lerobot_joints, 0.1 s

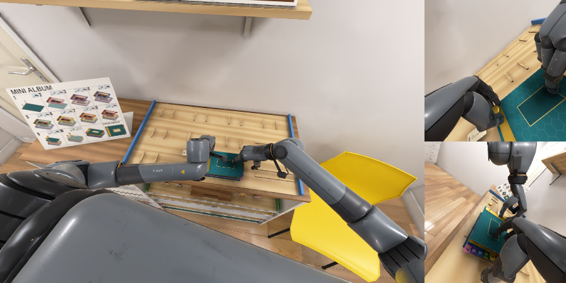R joints 26 39 -51 103 77 -53 -48, 457 -13 58, 0 15 -99, -1 99 15, 47, tips 17 3 123, 27 90 125, 6 44 75, -13 40 67. L joints 12 49 -58 119 -3 -72 81, 458 149 70, 0 0 -100, -99 -14 0, 16, tips 17 -30 124, 25 -62 125, 6 -63 124, -13 -40 67. Torso joints 821. Base. Head 19 56. Camera 116 22 704, 53 18 -83, 32 -95 0
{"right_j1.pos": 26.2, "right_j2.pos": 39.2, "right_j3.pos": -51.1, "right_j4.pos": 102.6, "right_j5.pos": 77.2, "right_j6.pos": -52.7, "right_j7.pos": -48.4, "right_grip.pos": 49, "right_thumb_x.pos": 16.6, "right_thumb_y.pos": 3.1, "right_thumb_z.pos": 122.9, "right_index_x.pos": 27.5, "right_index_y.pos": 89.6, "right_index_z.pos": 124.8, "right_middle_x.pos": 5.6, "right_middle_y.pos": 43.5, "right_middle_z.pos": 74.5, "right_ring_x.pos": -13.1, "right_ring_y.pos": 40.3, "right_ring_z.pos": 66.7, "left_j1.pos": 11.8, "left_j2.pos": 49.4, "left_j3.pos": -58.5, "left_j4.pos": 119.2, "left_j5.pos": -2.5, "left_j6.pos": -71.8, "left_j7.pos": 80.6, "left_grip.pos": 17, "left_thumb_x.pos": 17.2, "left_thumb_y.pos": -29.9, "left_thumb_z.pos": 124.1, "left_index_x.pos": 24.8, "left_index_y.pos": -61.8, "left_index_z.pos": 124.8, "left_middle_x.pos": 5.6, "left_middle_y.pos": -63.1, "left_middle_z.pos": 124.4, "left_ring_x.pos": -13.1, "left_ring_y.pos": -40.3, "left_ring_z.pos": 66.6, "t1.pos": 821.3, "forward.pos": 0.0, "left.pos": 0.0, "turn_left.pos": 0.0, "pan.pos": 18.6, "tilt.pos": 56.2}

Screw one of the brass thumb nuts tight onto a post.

{"right_j1.pos": 26.5, "right_j2.pos": 38.9, "right_j3.pos": -51.7, "right_j4.pos": 102.0, "right_j5.pos": 76.2, "right_j6.pos": -52.8, "right_j7.pos": -48.1, "right_grip.pos": 46, "right_thumb_x.pos": 17.0, "right_thumb_y.pos": 3.6, "right_thumb_z.pos": 122.3, "right_index_x.pos": 26.5, "right_index_y.pos": 85.3, "right_index_z.pos": 124.6, "right_middle_x.pos": 5.6, "right_middle_y.pos": 43.3, "right_middle_z.pos": 74.8, "right_ring_x.pos": -13.1, "right_ring_y.pos": 40.6, "right_ring_z.pos": 66.7, "left_j1.pos": 14.5, "left_j2.pos": 58.7, "left_j3.pos": -60.3, "left_j4.pos": 120.6, "left_j5.pos": 5.5, "left_j6.pos": -54.1, "left_j7.pos": 65.4, "left_grip.pos": 0, "left_thumb_x.pos": 17.0, "left_thumb_y.pos": -36.2, "left_thumb_z.pos": 122.3, "left_index_x.pos": 24.8, "left_index_y.pos": -59.8, "left_index_z.pos": 123.9, "left_middle_x.pos": 5.6, "left_middle_y.pos": -61.5, "left_middle_z.pos": 123.5, "left_ring_x.pos": -13.1, "left_ring_y.pos": -40.3, "left_ring_z.pos": 64.1, "t1.pos": 821.4, "forward.pos": 0.0, "left.pos": 0.0, "turn_left.pos": 0.0, "pan.pos": 18.7, "tilt.pos": 56.1}
